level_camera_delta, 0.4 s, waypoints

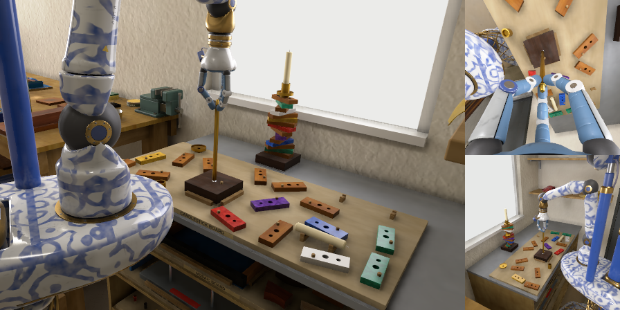R -28 225 962, 0 100 -1, 100 0 7, 6, tips 0 -11 146, 9 5 147, -10 6 146. Base. Camera 499, 2 36 93, 100 -5 0

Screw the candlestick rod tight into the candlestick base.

R500500500500602499499t500516491i479489486m520488486 B500500500
